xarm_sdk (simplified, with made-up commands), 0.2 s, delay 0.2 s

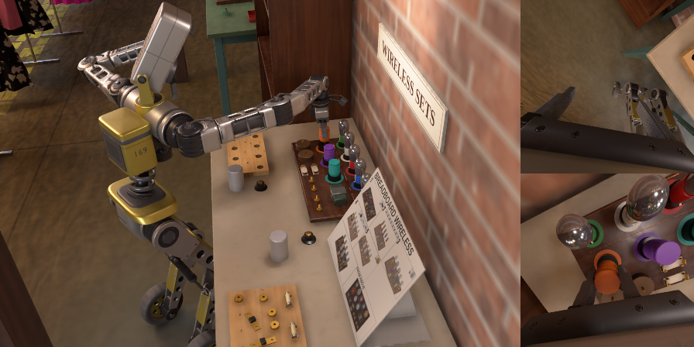R 621 -216 100, 6 -7 -100, -69 -73 1, 36. L 290 370 192, 0 0 -100, 0 -100 0, 110. Base. Camera -650 -1531 1216, 48 66 -58, 78 -63 -7
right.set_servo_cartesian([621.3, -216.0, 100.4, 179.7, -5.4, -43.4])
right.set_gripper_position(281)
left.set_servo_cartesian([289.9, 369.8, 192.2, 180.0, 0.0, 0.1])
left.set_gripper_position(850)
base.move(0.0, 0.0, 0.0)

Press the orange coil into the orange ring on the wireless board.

right.set_servo_cartesian([621.8, -215.3, 93.5, 179.7, -5.4, -43.5])
right.set_gripper_position(209)
left.set_servo_cartesian([289.9, 369.7, 192.3, 179.9, 0.0, 0.0])
